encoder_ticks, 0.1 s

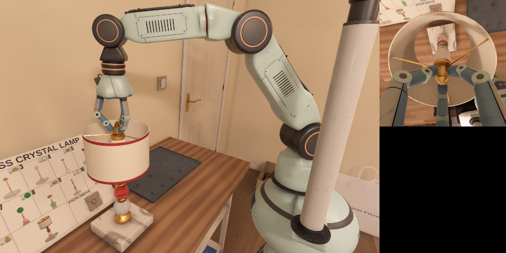R joints -37 31 65 -2 80 167, 471 345 385, 0 0 -100, -64 -77 0, 20, tips 0 -18 146, 15 9 146, -16 9 146. Torso joints 321. Base. Camera 13 726 612, 46 -81 -35, -86 -51 7
1627,2402,2793,2021,2962,3950,20,0,-18,146,15,9,146,-16,9,146,321,0,0,2048

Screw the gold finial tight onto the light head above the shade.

1627,2402,2792,2021,2963,3882,22,0,-20,146,17,10,146,-18,10,147,321,0,0,2048
